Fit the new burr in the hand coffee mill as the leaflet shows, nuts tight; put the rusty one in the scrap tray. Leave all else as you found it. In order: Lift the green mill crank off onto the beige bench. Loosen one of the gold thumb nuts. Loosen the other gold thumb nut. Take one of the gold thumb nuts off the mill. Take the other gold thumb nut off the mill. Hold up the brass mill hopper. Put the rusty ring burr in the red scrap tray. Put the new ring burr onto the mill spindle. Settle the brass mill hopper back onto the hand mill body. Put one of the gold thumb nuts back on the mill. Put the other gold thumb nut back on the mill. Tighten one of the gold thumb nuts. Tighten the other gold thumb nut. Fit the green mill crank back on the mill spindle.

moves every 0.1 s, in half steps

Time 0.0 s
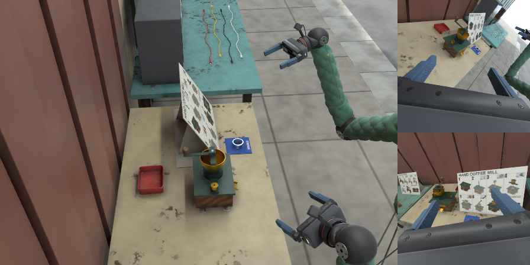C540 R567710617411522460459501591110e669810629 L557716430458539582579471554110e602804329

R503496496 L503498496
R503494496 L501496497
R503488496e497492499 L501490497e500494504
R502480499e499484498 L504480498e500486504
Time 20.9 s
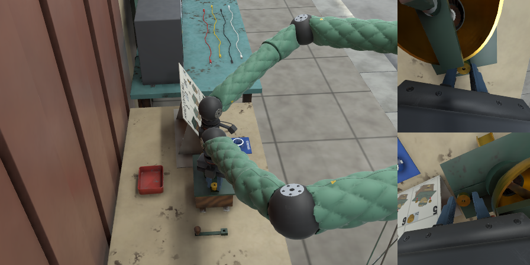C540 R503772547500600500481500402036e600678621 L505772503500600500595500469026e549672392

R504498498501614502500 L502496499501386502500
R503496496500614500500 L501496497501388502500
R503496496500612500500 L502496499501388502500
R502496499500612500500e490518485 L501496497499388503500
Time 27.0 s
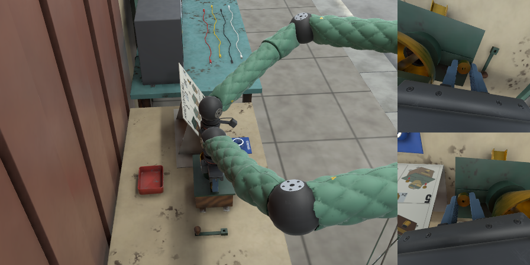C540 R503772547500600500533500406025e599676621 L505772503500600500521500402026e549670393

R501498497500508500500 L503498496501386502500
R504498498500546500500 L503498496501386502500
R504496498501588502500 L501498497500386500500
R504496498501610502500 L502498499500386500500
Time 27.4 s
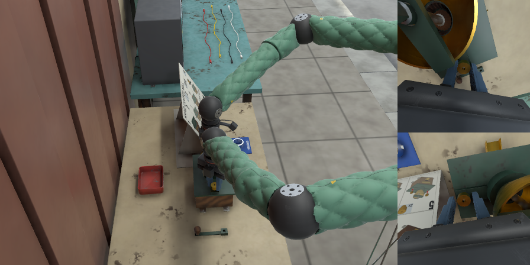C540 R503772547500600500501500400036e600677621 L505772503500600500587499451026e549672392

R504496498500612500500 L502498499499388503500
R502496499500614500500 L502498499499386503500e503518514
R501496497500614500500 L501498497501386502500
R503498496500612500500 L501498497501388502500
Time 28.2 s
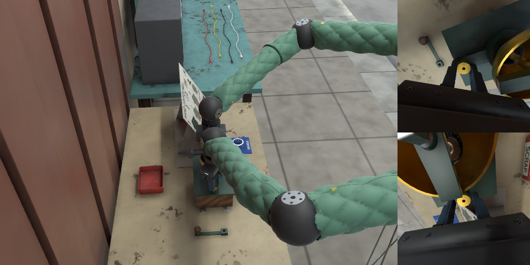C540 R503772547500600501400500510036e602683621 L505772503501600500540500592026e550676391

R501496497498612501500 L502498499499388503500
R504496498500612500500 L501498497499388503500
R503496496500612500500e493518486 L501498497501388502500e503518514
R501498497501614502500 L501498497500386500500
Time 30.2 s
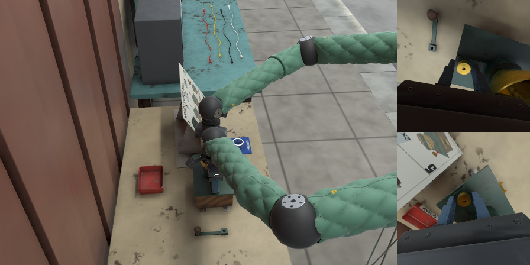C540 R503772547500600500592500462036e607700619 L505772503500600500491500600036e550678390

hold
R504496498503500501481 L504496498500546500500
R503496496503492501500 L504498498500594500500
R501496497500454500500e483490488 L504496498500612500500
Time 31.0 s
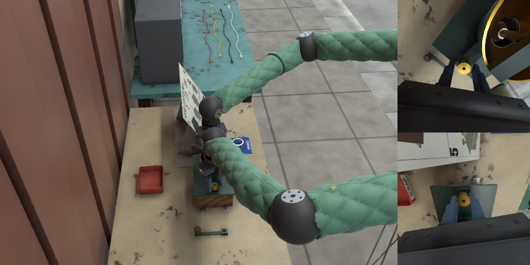C540 R503772547500600500594500535024e606695620 L505772503500600500588500548036e550674391

R502496499500386500500 L502496499500614500500
R502496499500386500500 L502496499500614500500
R501496497500386500500e481482489 L504496498500614500500
R501496497500386500500 L504496498499614498500
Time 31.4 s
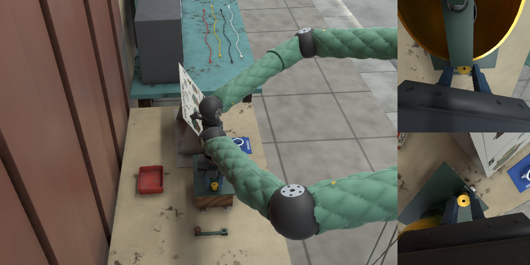C540 R503772547500600500537500593024e604691620 L505772503500600500594500467036e549672392

R501496497500386500500 L503498496499614498500
R501496497500384500500 L501498497500614500500
R501496497500386500500 L501496497500614500500
R501496497501384502500 L501496497500616500500
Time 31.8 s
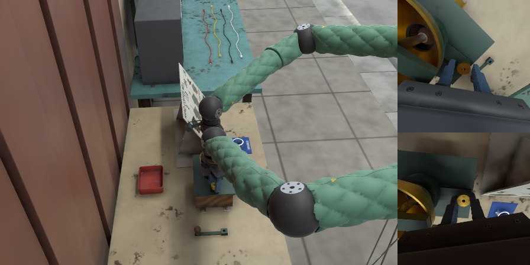C540 R503772547500600500455500589024e603687621 L505772503500600499538500407036e549671393

R501496497501388502500 L501496497500612500500
R501496497500388500500e479486486 L503496496500612500500
R501496497501388502500 L504496498499612498500
R501496497501388502500 L502498499499610498500
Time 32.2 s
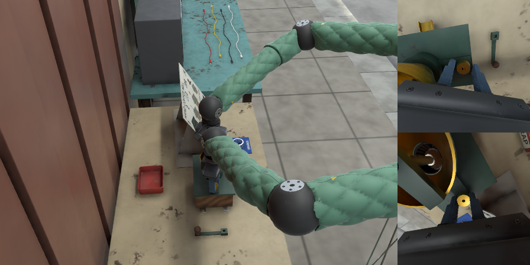C540 R503772547500600500404500527024e602684621 L505772503500600499457499410036e549670393

R501496497500386500500 L502498499500606500500
R501496497500386500500 L503496496500566500500e499504516
R503496496501386502500 L503496496500526500481
R503496496501388502500
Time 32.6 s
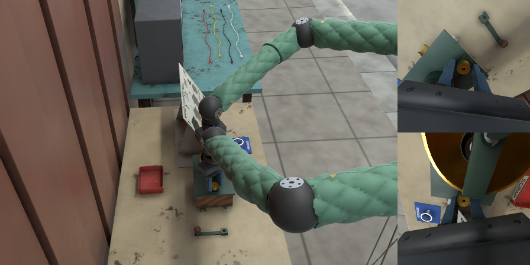C540 R503772547500600500416500446024e601681621 L505772503500600499418500442036e548668393

R503496496500386500500 L501498497500492500500
R503496496500386500500 L502496499500452500500
R503496496500388500500e481490485 L501496497500410500500
R503496496502388499500 L501496497501392502500
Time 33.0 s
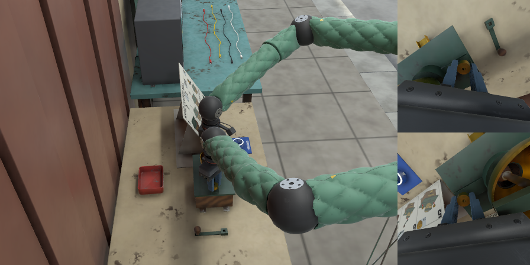C540 R503772547500600500483500401024e600678621 L505772503500600499442500419026e549669393

R503496496502394499500 L501496497501386502500
R504496498500434500500 L501496497500388500500e501512515
R504496498500476500512 L502496499500388500500
L502496499501386502500
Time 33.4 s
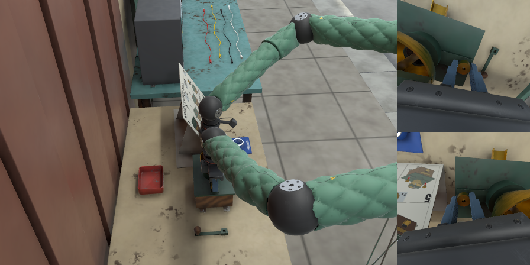C540 R503772547500600500534500406024e599676621 L505772503501600500522500402026e549670393

R504496498500508500500 L501496497499388503500
R502496499500546500500 L501496497499386503500
R501496497500588500500 L501496497501388502500
R501498497500612500500 L501496497500384500500
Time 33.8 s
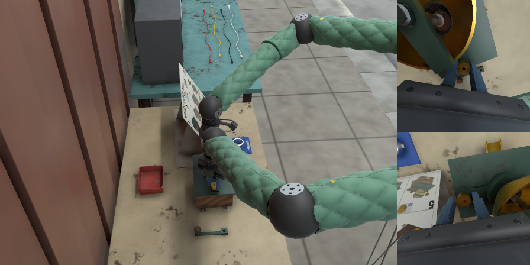C540 R503772547500600500502500400036e600677621 L505772503500600500586500450026e549672392

R501496497500616500500 L501496497501384502500
R502496499500614500500 L502496499501388502500
R502496499501614502500e491516487 L502496499501386502500e503516514
R504498498500612500500 L502496499501388502500
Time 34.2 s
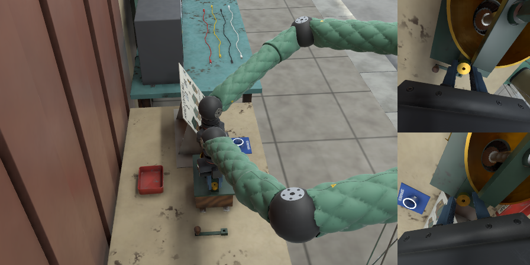C540 R503772547500600500427500432036e601680621 L505772503500600500595500531026e550674391

R503496496500614500500 L501496497501386502500
R504498498500612500500 L501496497499386503500
R502496499501612502500 L501496497498388501500
R502496499500612500500 L502496499500388500500e503520514
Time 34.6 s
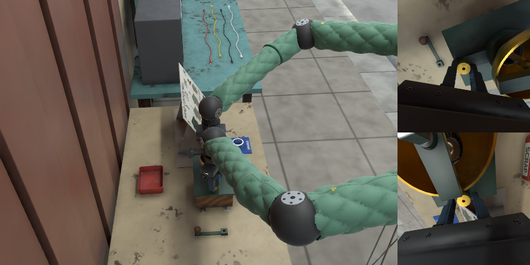C540 R503772547500600500400500509036e602683621 L505772503501600500540500592026e550677391

R503496496500612500500 L502496499501386502500
R503496496500616500500e493518486 L501496497499384503500
R504498498501616502500 L501496497498386501500
R502496499501612502500 L501496497500388500500
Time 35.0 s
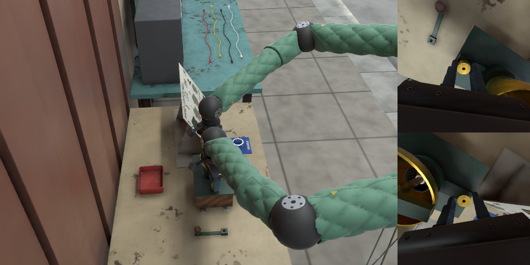C540 R503772547500600500441500581036e603686621 L505772503500600500459500591026e551679390

R501496497500612500500 L501496497500388500500
R501496497500610500500 L501496497498388501500e503516514
R503498496500614500500 L501496497499394503500
R502498499500614500500e495522485 L502496499500432500500
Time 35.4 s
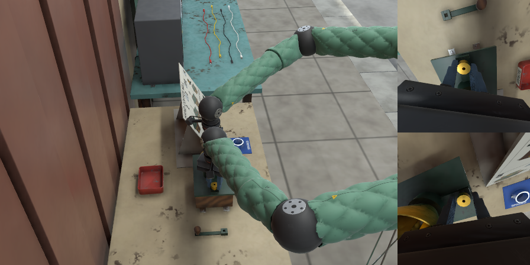C540 R503772547500600500521500598036e604691620 L505772503500600500405500532026e551681390

R502496499501612502500 L502496499500476500510
R501496497501612502500
R503496496500612500500 L503496496500508500500
R504498498500614500500 L503498496500548500500
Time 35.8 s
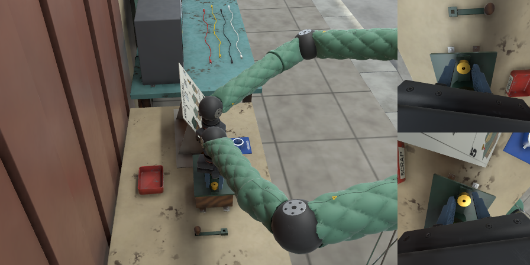C540 R503772547500600500586500550036e605694620 L505771503500600499403500523036e551682390

R502496499500612500500e494522483 L503498496500590500500
R501496497500614500500 L502496499500610500500
R501496497500604500500 L502496499500604500500
R503498496500566500500 L504498498500566500500
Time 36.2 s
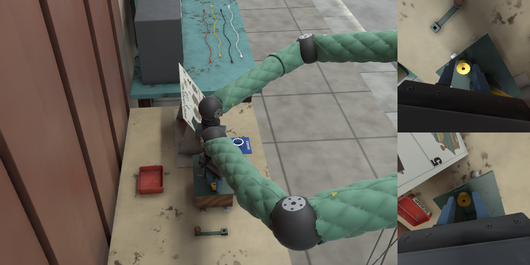C540 R503772547500600500596500473036e607698619 L505772503500600499441500581036e551679390

L504498498502526499500
R504496498500504500500
L503496496500500500500
R502496499 L503496496500508500500
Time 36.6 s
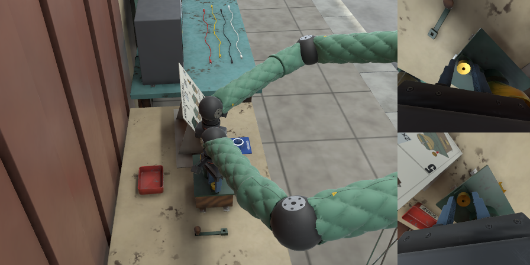C540 R503772547500600500592500462036e607699619 L505772503500600500451500587036e551679390

L502496499500546500500
R502496499501500502481 L502498499500586500500
L502496499500610500500
R504496498500492500500 L501496497500612500500
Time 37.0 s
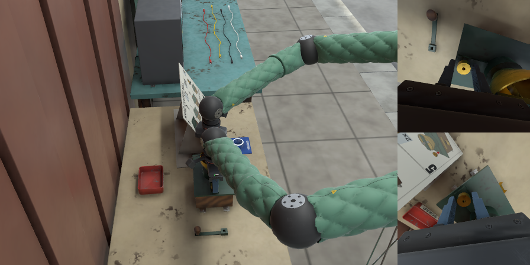C540 R503772547500600500592501462025e607699619 L505772503500600500502500600036e550678391

R501496497500454500500 L501496497500614500500e496492520
R501496497502412499500 L504496498500612500500
R501496497502392499491 L504496498500612500500
R501496497500386500500 L503498496500614500500
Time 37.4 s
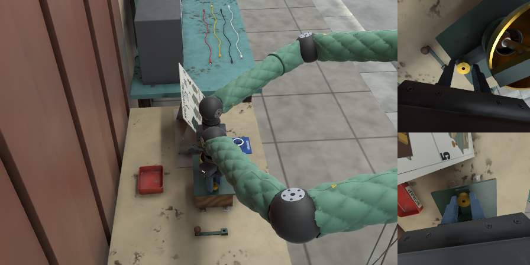C540 R503772547500600500599500515024e606696619 L505772503500600499576501565036e550674391

R501496497500388500500e479482490 L501496497500612500500
R503496496502386499500 L502496499502614499500
R503496496500384500500 L502496499501616497500
R503496496500388500500 L502496499499610498500
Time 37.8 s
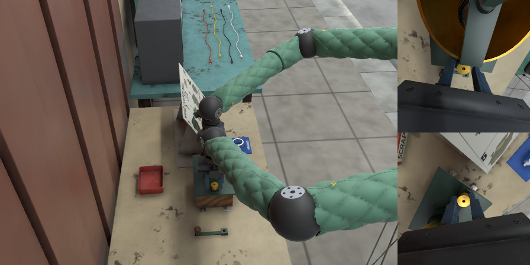C540 R503772547500600500555500584024e605692620 L505772503500600500599500487036e549673392

R503496496502388499500 L502496499500612500500
R504496498500388500500 L504498498500612500500e498498519
R503496496500384500500 L503498496500616500500
R502496499502386499500e479486486 L503494496500614500500
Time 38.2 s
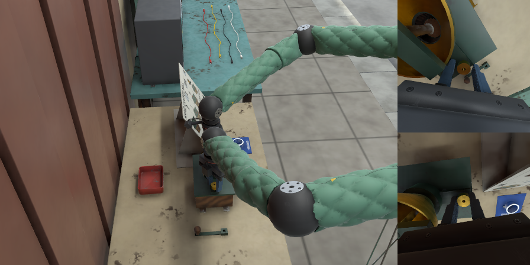C540 R503772547500600500475500597024e603688621 L505772503500600499556500417036e549670393

R501496497500388500500 L503496496500612500500
R501496497501388502500 L501496497500612500500
R502496499501388502500 L502498499499612498500
R502496499500386500500 L502496499499612498500
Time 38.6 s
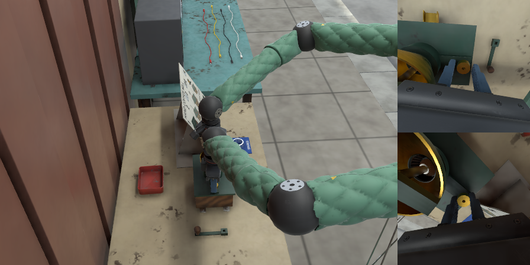C540 R503772547500600500411500546024e602685621 L505771503500600500477499403036e549669393

R502496499502386499500 L504498498500614500500
R502496499501386502500e482488487 L503498496500608500500
R501496497501386502500 L501498497500568500500
R502496499503388501500 L502496499500524500481
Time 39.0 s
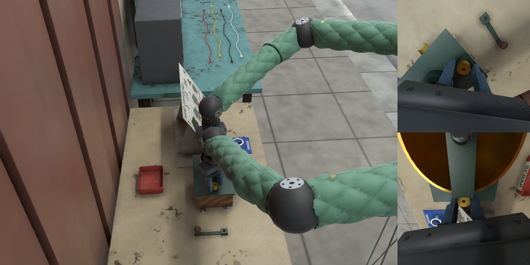C540 R503772547500600500406500465024e601681621 L505772503500600500419500441036e549668393

R502496499500386500500
R501496497500386500500 L501496497500492500500
R501496497501388502500 L501496497500452500500
R501496497501386502500 L501496497500410500500
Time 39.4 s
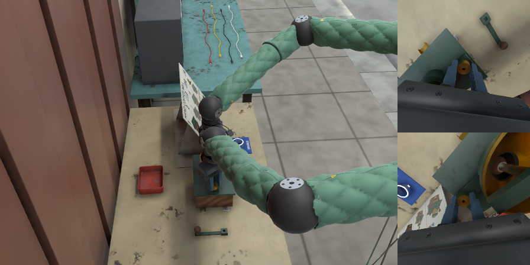C540 R503771547500600500463500407024e600679621 L505772503500600499427500431025e549669393

R501496497500386500500e481492485 L502496499501390502500e501514515
R501496497500396500500 L502496499501388502500
R501496497501434502500 L502496499501388502500
R501496497501474502512 L501496497500386500500
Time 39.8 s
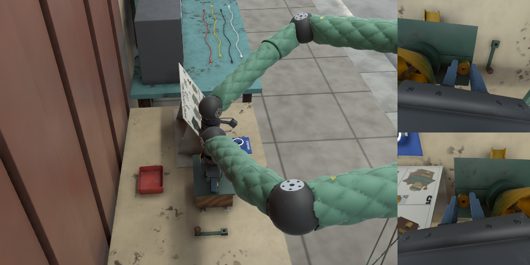C540 R503771547500600500532500405024e599676621 L505772503500600500501500400025e549670393

L502496499500386500500
R501496497500508500500 L501496497501386502500e502516513
R501496497500546500500 L501496497501386502500
R502496499501590502500 L501496497499386503500
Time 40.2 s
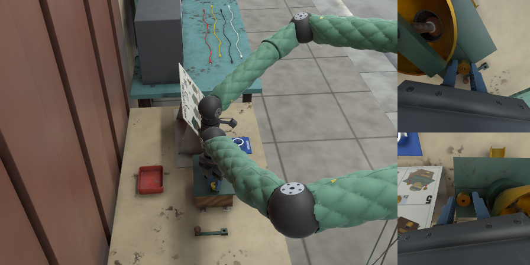C540 R503771547500600500520500402036e599676621 L505772503500600500575500434025e549671392

R504498498501610502500 L501496497498388501500
R504496498500612500500 L502496499501386502500e502518513
R504498498500614500500 L502496499501384502500
R501496497500614500500 L501496497500386500500
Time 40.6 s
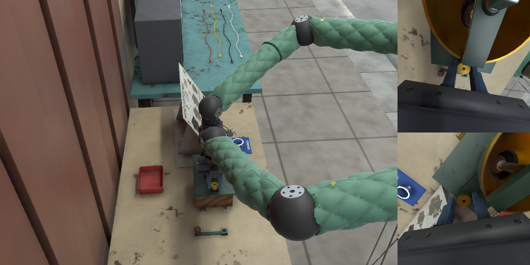C540 R503771547500600500442500419036e600679621 L505772503500600500599500512025e549673392

R501496497500612500500e490518485 L501496497501388502500
R501496497500612500500 L501496497501388502500
R501496497501614502500 L501496497500386500500e501516515
R504498498501612502500 L501496497498388501500
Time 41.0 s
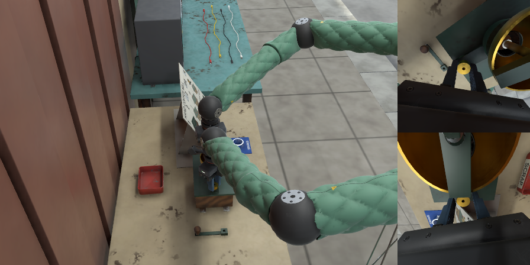C540 R503771547500600500401500489036e601682621 L505772503501600500558500581025e550675391

R504498498500612500500 L502496499499388503500
R502496499500612500500 L502496499499388503500
R501496497501614502500e493518486 L501496497501386502500
R503496496501616502500 L501496497500384500500
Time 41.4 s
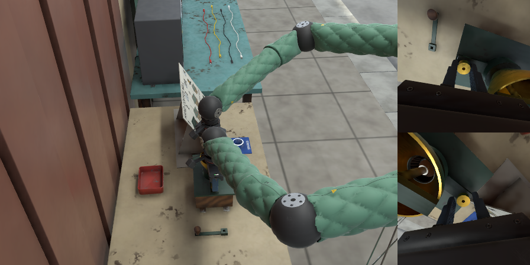C540 R503771547500600500424500566036e602685621 L505772503500600500479500598025e550678390

R504498498500614500500 L501496497500386500500
R502498499500612500500 L502496499500388500500
R501496497501612502500 L502496499498388501500e505520513
R503496496501612502500 L502496499498396501500
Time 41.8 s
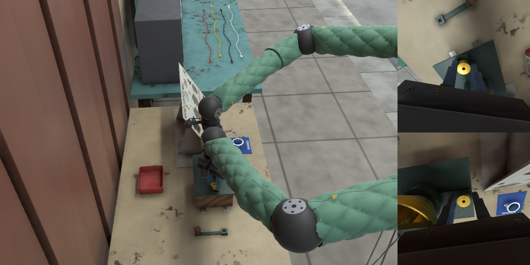C540 R503771547500600500498500600036e604689620 L505771503500600500413500550025e551681390

R504496498500614500500e495520487 L502496499500432500500
R502496499500614500500 L501496497500474500511
R502498499500614500500
R503498496500604500500
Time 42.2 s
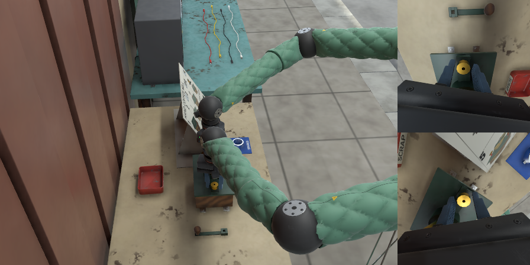C540 R503771547500600500573500568036e605693620 L505771503500600499402500521036e551682390

R503496496501568502500
R501496497501526502500
R502496499500504500500 L504496498
hold
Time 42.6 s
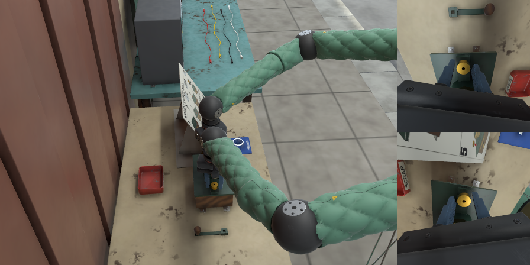C540 R503771547500600500590500543036e605694620 L505771503500600499402500522036e551682390

hold
hold
L503498496500546500500
R501496497500500500481 L503498496500594500500
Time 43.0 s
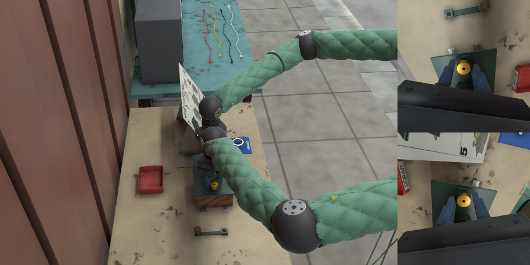C540 R503772547500600500590500543036e605694620 L505772503500600499410501543036e551682390

L502496499500614500500e497492517
R501496497500492500500 L502496499502614499500
R501496497501454502500 L502496499502614499500
R501496497501412502500 L503498496500612500500
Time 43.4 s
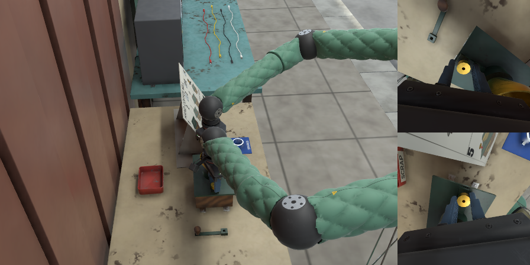C540 R503772547500600500578500562025e605694620 L505771503500600500471500596036e551679390

R501496497500392500500 L503496496500612500500e495488521
R501496497500386500490e482482491 L502496499500614500500
R501496497500386500500 L502496499500612500500
R501496497500386500500 L502498499500612500500
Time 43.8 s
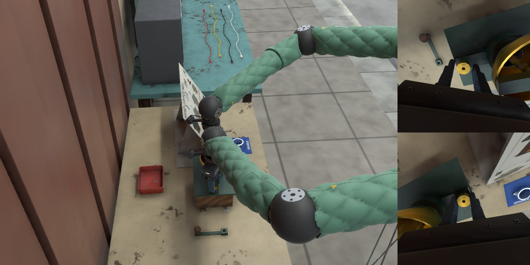C540 R503771547500600500505500600025e604689620 L505771503500600499552501585036e550675391

R501496497500388500500 L501496497500612500500
R501496497501388502500 L503496496500612500500
R502496499501388502500 L504496498499612498500
R504496498500386500500 L504496498499614498500
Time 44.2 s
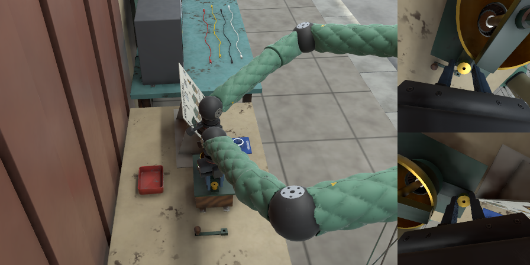C540 R503771547500600500430500572024e603686621 L505771503500600499598500519036e549673392

R504496498500386500500e483486488 L502496499502614499500
R502496499500386500500 L502498499502616499500
R502496499502386499500 L504498498500616500500
R502496499501384502500 L504496498500614500500
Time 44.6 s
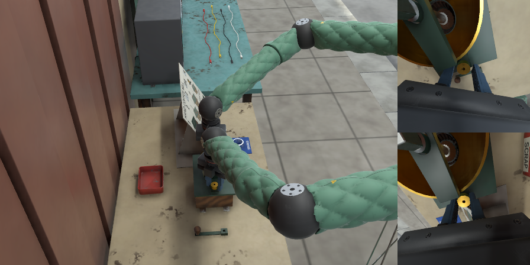C540 R503771547500600500400500496024e601682621 L505772503500600500580500439036e549672392

R502496499500388500500 L501496497500610500500
R502496499502386499500 L501496497500614500500
R502496499501388502500 L501496497500614500500e498502519
R501496497500386500500 L502496499499606498500
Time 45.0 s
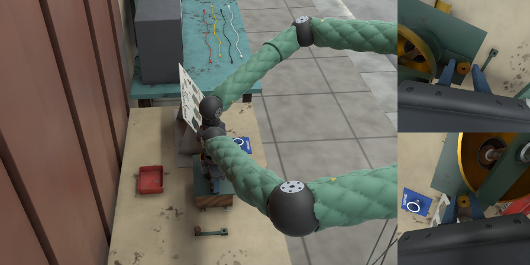C540 R503771547500600500436500423024e601680621 L505771503500600500509500400036e549670392

R502496499500384500500 L502496499500568500500
R502496499502386499500e480492483 L504498498500526500481
R501496497501388502500
R501494497501396502500 L503496496500492500500
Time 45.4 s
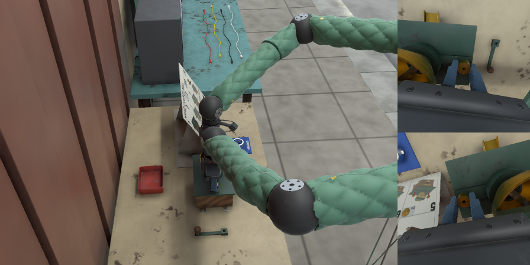C540 R503771547500600500515500401024e600677621 L505771503500600500489500401024e549669393

R501492497500434500500 L504496498500452500500
R501490497 L504496498500410500500
R501490497 L504496498500392500492
R501492497501500502500 L504496498500388500500e501514515
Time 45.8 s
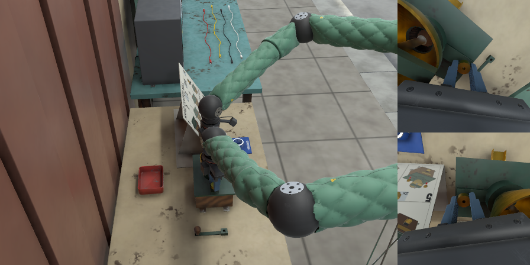C540 R503771547500600500534500406024e599676621 L505771503500600500550500413024e549671392

L504496498501386502500
L504496498501386502500
L502496499500388500500
L502496499500386500500
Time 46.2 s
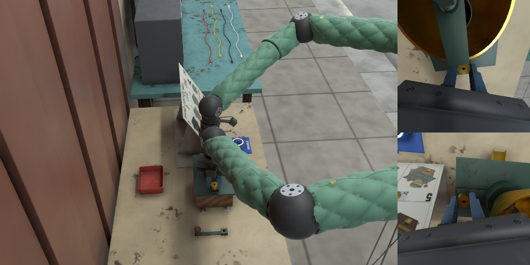C540 R503770547500600500534500406024e599676621 L505771503500600500598500479024e549672392

L502496499501388502500
L502496499501386502500e501516515
L502496499500388500500
L502496499498384501500
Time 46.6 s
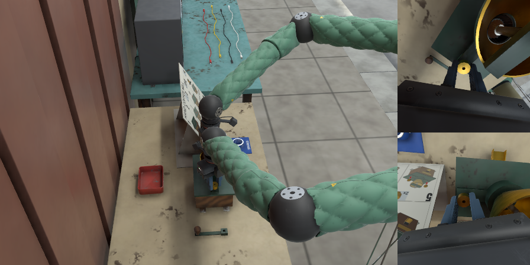C540 R503770547500600500534500406024e599676621 L505771503501600500580500559024e549673391

L502496499499384503500
L501496497499388503500
L501496497499388503500
L501496497499388503500
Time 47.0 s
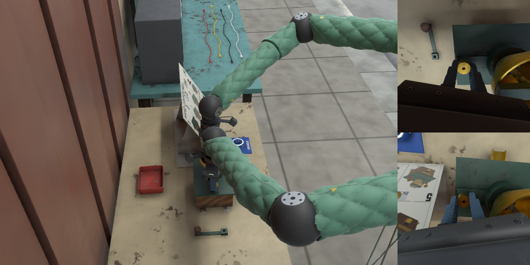C540 R503770547500600500534500406024e599676621 L505771503501600500509500600024e550676390

L501496497499386503500e503520514
L501496497499388503500
L501496497498386501500
L501496497498388501500e502518517
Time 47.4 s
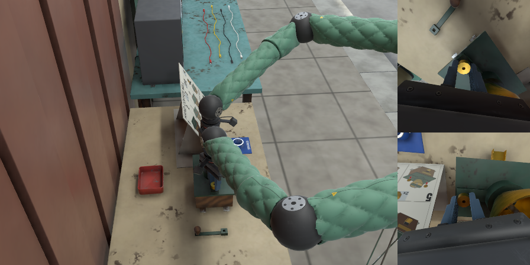C540 R503770547500600500534500406024e599676621 L505771503500600499433501574024e551679390

L504498498501388502500
L504498498501394502500
L503494496500432500500
L501490497
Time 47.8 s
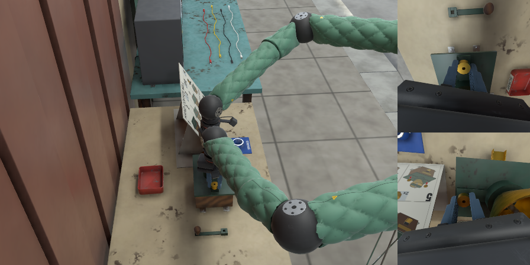C540 R503770547500600500534500406024e599676621 L505771503500600500402500522024e551681389

L501492497500496500500
hold
hold
R501492497 L502492499
